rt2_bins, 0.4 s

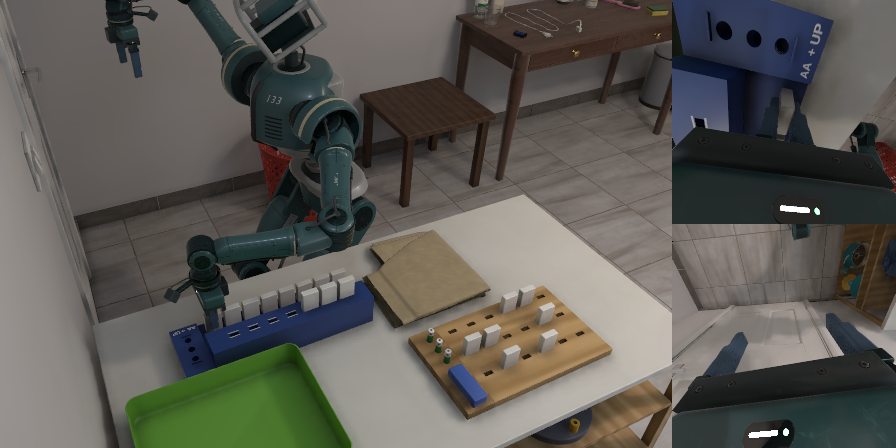R 379 -295 417, 0 0 -100, 0 100 0, 110. L 498 392 59, 0 0 -100, -13 -99 0, 15. Base. Camera 842 1407 1141, -45 -65 -61, -83 56 0

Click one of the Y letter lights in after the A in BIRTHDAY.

0 128 128 128 128 128 128 0 128 128 137 128 127 128 197 128 128 128
